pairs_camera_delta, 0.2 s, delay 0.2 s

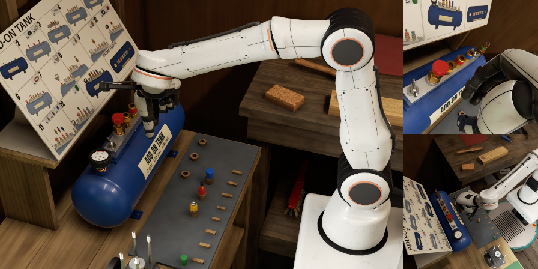R -135 -23 1588, -2 78 62, -4 -62 78, 28, tips 21 42 176, 34 91 178, 9 91 177, -14 58 89, -30 55 81. Base. Camera 1263, 1 -78 -63

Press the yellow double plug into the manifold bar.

position x=+72 y=+81 z=+20 rotation rx=+0.1 ry=+9.8 rz=+6.5 grip=-1 thumb thumb_x=+0 thumb_y=+0 thumb_z=+0 index index_x=+1 index_y=-1 index_z=+0 middle middle_x=+0 middle_y=+0 middle_z=+0 ring ring_x=+0 ring_y=+0 ring_z=+5 little little_x=+1 little_y=+0 little_z=+4 | base forward=+0 left=+0 turn_left=+0.0
